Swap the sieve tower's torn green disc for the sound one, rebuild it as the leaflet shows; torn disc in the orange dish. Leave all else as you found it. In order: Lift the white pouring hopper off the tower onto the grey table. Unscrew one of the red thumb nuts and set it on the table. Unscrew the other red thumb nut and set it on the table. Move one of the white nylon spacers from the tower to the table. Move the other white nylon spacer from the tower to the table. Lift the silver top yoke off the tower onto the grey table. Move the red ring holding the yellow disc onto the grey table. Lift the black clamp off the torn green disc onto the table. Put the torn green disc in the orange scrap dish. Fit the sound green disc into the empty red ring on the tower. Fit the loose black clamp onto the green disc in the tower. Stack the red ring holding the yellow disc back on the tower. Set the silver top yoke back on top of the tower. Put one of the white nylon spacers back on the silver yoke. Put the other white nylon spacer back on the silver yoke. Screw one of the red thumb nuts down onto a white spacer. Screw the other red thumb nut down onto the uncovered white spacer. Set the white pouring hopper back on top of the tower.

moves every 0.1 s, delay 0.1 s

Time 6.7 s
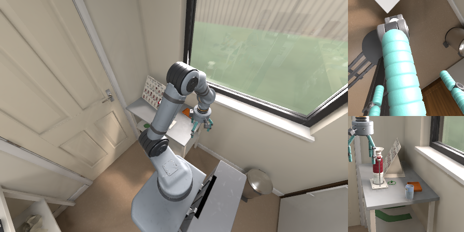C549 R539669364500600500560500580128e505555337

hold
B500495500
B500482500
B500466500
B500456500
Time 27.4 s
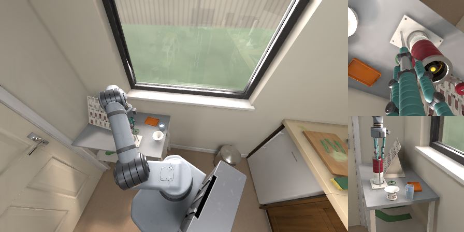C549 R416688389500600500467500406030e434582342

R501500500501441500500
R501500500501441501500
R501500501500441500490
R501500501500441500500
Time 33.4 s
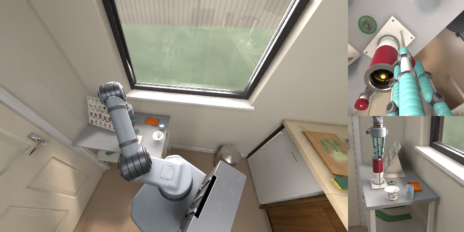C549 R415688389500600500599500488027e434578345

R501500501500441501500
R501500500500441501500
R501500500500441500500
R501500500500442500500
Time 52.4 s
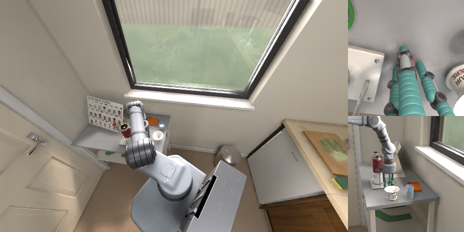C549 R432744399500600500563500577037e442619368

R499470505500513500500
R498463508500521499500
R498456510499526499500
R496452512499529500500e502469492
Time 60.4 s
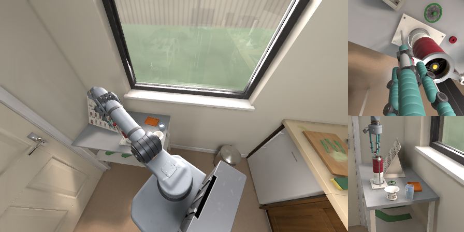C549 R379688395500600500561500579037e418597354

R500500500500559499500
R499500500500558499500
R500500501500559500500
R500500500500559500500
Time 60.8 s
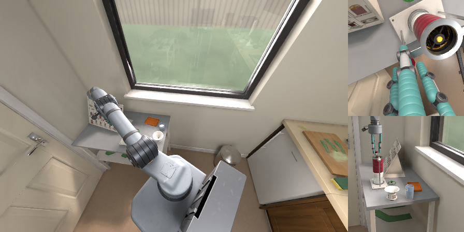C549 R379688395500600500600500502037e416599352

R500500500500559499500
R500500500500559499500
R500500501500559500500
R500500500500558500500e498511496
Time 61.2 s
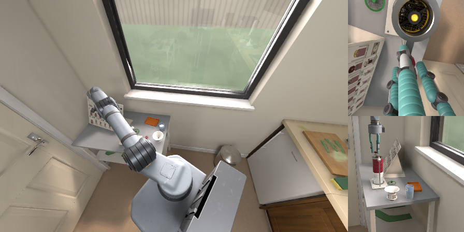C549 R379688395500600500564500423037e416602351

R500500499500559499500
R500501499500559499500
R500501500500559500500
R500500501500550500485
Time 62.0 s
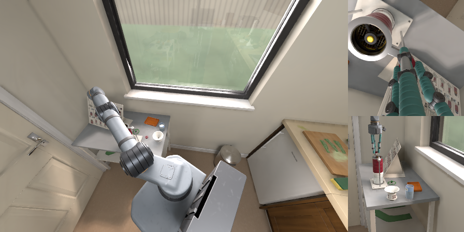C549 R378688395500600500464500407030e415607349

R500500500500441500500
R500500500500441501500
R500500500500441501490
R500500500500441501500
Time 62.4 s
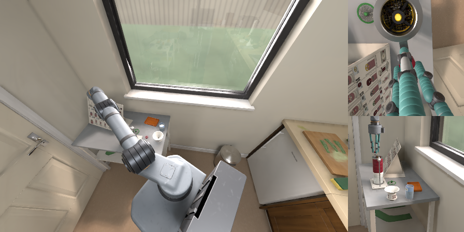C549 R378688395500600500550500414029e415604350

R500500500500441501500
R500500500500441501500
R500500500500440501500
R500500500500440501500
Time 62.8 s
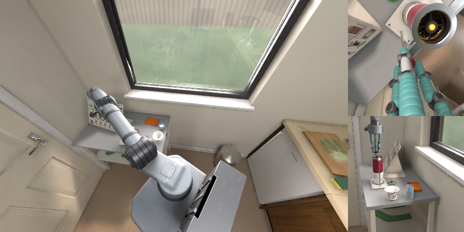C549 R378688395501600500600499496028e416599352

R500500501500441501500
R500500501500441501500
R500500501500441501500
R500500500499440501500
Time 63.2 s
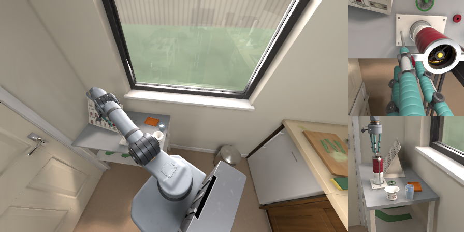C549 R378688395501600500574499568028e417598354

R500500500499442501500
R500500500499442501500
R500500500499441501500
R500500500499441501500
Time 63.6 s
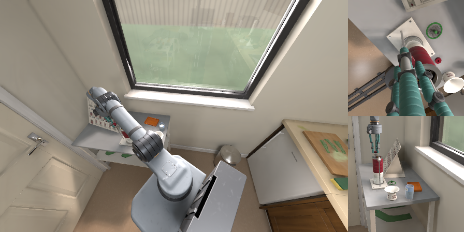C549 R378688395501600500493500600028e418597355

R500500500499441501500
R500500500500440501500
R500500500500441501500
R500500500500445501500
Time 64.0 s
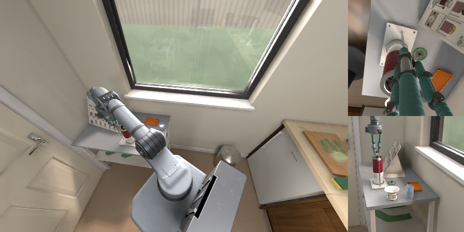C549 R378688395500600500418500557028e420597356

R500500500500465501500
hold
R500500500499498501500
hold
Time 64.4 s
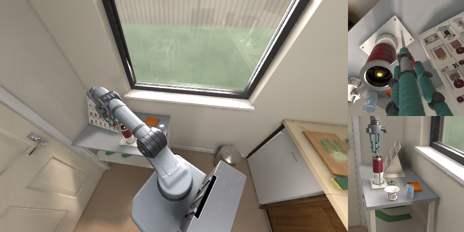C549 R378688395500600500400500508028e420598356

hold
R500500500500525500510
R500500500499550500508
R500500500499559500500
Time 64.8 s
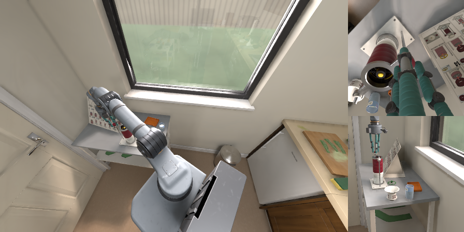C549 R378688395500600500402500522029e420598356

R500500500500559500500
R500500500500559500500
R500499500500560500500
R500500500500559500500
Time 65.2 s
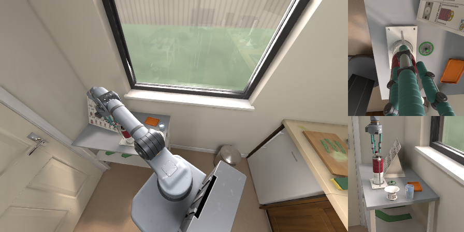C549 R378688395500600500455500589036e419597356

R500500500500558499500
R500500500500559499500
R500500500500559500500
R500500500500560500500
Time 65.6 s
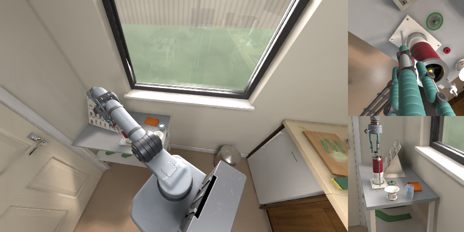C549 R378688395500600500541500591037e418597354

R500500500500559500500e495505494
R500500500500559500500
R499500500500559500500
R500500500500559499500
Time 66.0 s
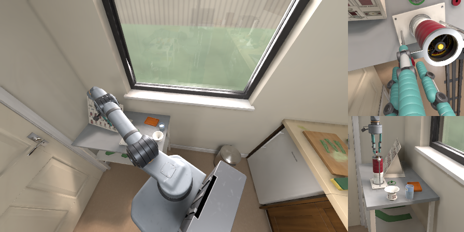C549 R379688395500600500597500524037e417598352

R500500501500559499500
R500500501500559500500
R500500500500559500500
R500500499500559500500
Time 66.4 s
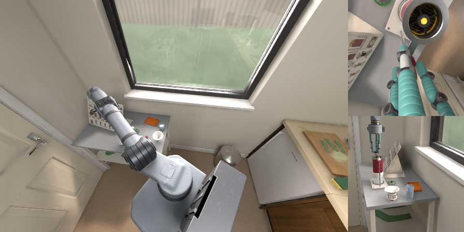C549 R379688395500600500572500431036e416602350

R499500500500558499500
R500500500499559499500e499515497
R500501500500559500500
R500500500500559500500
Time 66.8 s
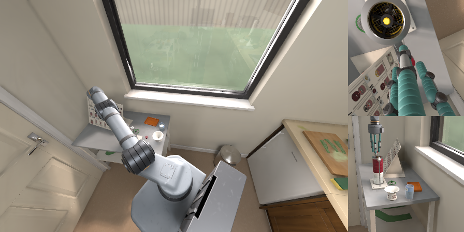C549 R378687395500600500503500400037e415605350

R500499500500551499485
R501500501500510499500
R500501500500465500500
R500500500500444500500
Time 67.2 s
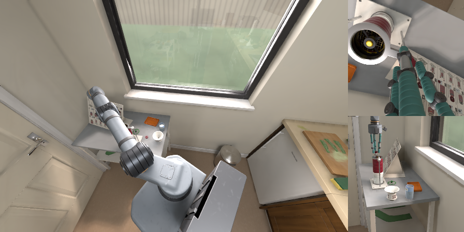C549 R379687395500600500447500415030e415608349

R500500500500440500500
R500500501500440501500
R500500500500441501500
R500500500500440501490
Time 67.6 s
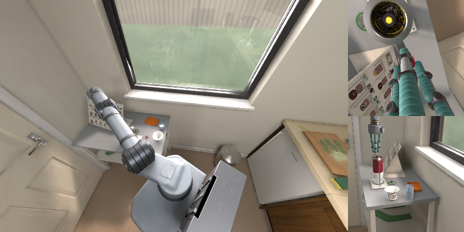C549 R378687395500600500530500405028e415603350

R500500500500441501500
R500500500500441501500
R500500500500441501500
R500500501500441501500
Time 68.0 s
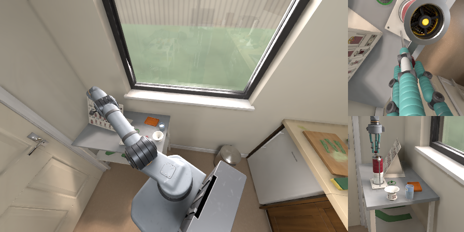C549 R378687395501600500593499464027e416600352

R500500501500441501500
R500500500500441501500
R500500500500441501500
R500500500499442501500
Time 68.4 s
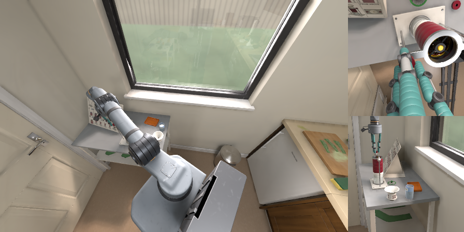C549 R378687395501600500586499551027e417598353

R500500501499441501500
R500500501499441501500
R500500500499441501500
R500500500499441501500
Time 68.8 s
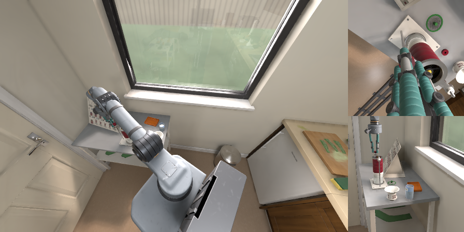C549 R378687395501600500515500599027e418597355

R500500500499441501500
R500500500499441501500
R501500500499441501500
R500500500499441501500
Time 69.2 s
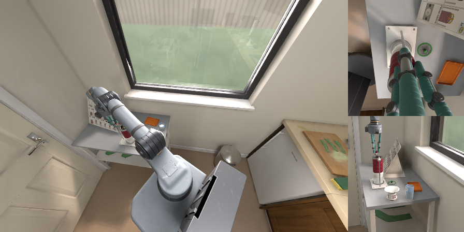C549 R378687395501600500432500574027e420597356

R500500500499446501500
R500500500499466501500
R500500500499488501500
hold
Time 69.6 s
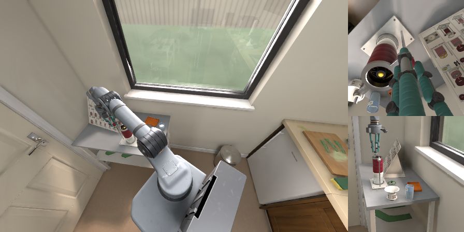C549 R378687395500600500400500510027e420598357

hold
R500500500499525500510
R500500500499550500500
R500500500500559500500
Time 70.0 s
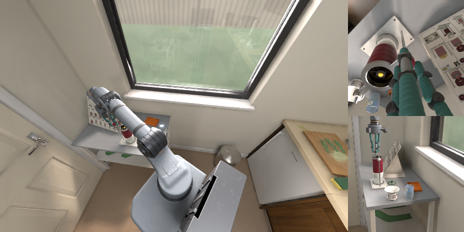C549 R378687395500600500402500522029e420598356

R501500500500558500500
R500500500500559500500
R500500500499560500500
R500500499499559500500
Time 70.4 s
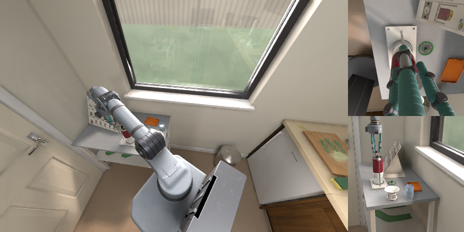C549 R378687395500600500456500590038e419597356

R500500500500559500500
R500500500500559499500
R500500500500559499500
R500501500500559500500e494503493
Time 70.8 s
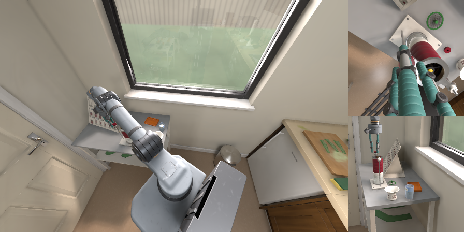C549 R378687395500600500552500585038e418597355

R499500500500558500500
R499500499500558499500
R500500500500559499500
R501500502500560500500
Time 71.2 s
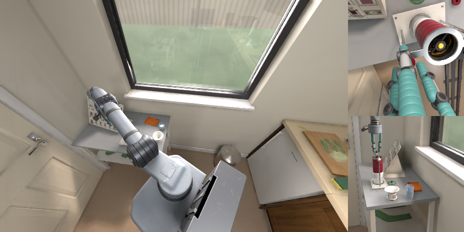C549 R378687395500600499597500525038e417599353

R500500501500560500500
R500500499500559499500
R499500499500558499500
R500500500500559499500
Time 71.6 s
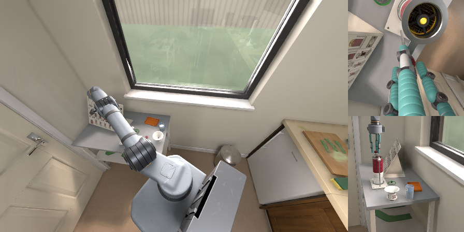C549 R378687395500600500580500440038e416601351

R500500501500559500500
R500500500500559500500
R500500500500559499500
R500500500500558499500
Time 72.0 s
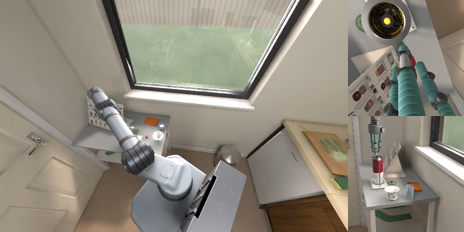C549 R378687395499600500502500400038e415604349

R500501500500551500484e498512498
R500500500500510500500
R500500499500465500500
R500500500500444500500
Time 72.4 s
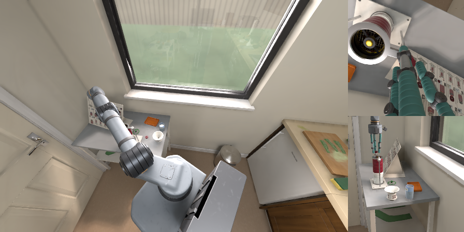C549 R379687395500600500447500415032e415608349

R500500500500440500500
R500500500500441500500
R500500500500441501500
R500500500500441501490
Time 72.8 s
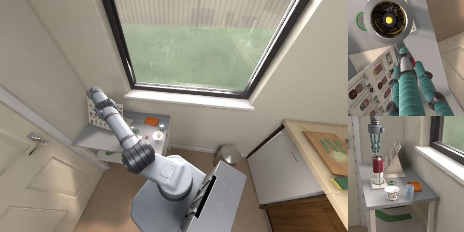C549 R378687395500600500541500409028e416602351

R500500500500441501500
R500500500500441501500
R500500500500441501500
R500500500500441501500
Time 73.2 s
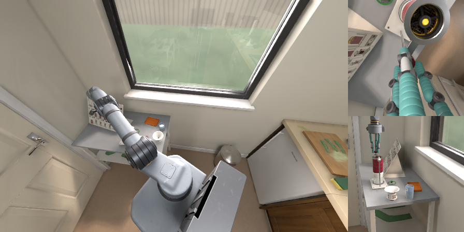C549 R378687395501600500593499464028e416599352

R500500500500441501500
R500500500500442501500
R501500500500442501500
R501500501499441501500
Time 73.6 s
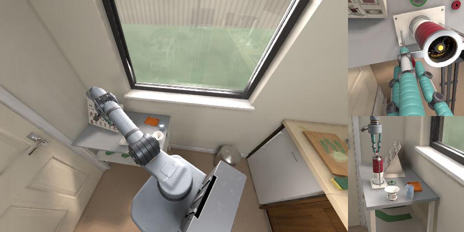C549 R378687395501600500587499550028e417597353

R501500501499441501500
R501500500500440501500
R500500500500441501500
R500500500499442500500
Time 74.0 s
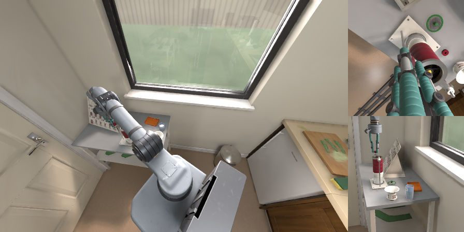C549 R378687395500600500515500599028e419596355

R501500501500440500500
R501500501500440501500
R501500501500441501500
R501500500500442501500
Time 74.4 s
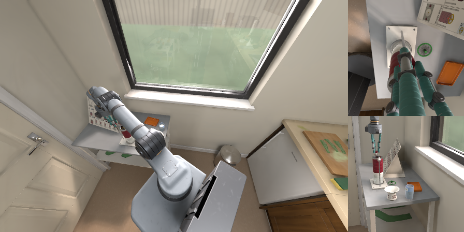C549 R379687395500600500432500573028e420597356

R501500500500446501500
R501500500500466500500
hold
R500500500500498500500
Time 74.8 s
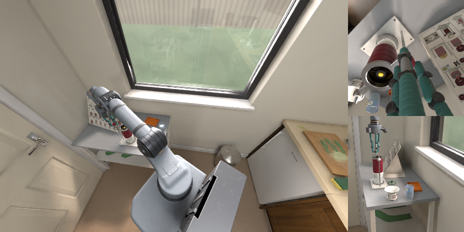C549 R378687395500600500400500509028e421597356

hold
hold
R501500501499525500510
R501500501499550500509
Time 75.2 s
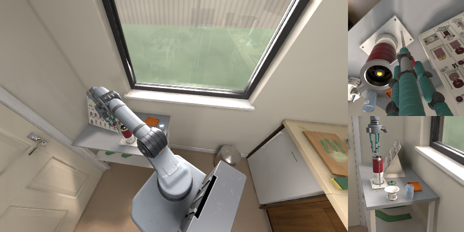C549 R378687395500600500400500507028e421597357

R500500500500559500500
R499500499500559499500
R500500499500559499500
R500500500500559500500
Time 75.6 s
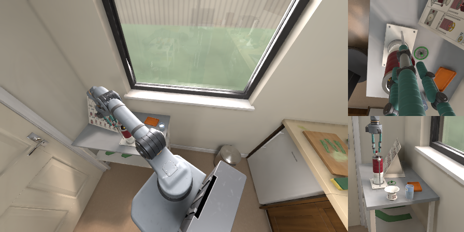C549 R378687395500600500437500577037e420597356

R500499501500558500500
R500500500500559500500
R500500500500559500500
R499500500499559499500
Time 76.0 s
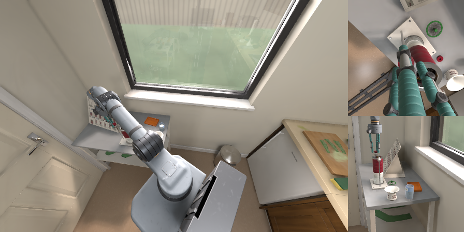C549 R378687395500600500521500598037e419596355

R500500500499559499500
R500501500500559500500
R500500500500559500500e497502493
R500499500500558499500
